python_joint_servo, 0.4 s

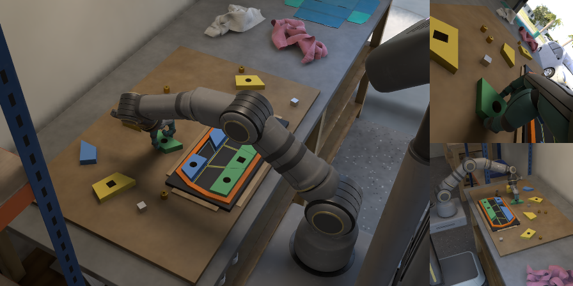R joints -5 44 -7 71 -33 75 111, 557 -97 875, 0 0 -100, -16 -99 0, 27, tips 13 12 105, 12 67 106, 5 36 62. Torso joints 480. Base. Camera -35 696 1798, 35 -64 -69, -87 -49 1
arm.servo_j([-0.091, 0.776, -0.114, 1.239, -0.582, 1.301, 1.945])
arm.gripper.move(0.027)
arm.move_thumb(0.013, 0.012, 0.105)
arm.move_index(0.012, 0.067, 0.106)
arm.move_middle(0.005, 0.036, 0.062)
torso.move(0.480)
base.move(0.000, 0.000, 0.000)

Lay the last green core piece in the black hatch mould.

arm.servo_j([-0.090, 0.765, -0.114, 1.228, -0.580, 1.319, 1.932])
arm.gripper.move(0.011)
arm.move_thumb(0.013, 0.022, 0.103)
arm.move_index(0.014, 0.057, 0.104)
arm.move_middle(0.005, 0.036, 0.059)
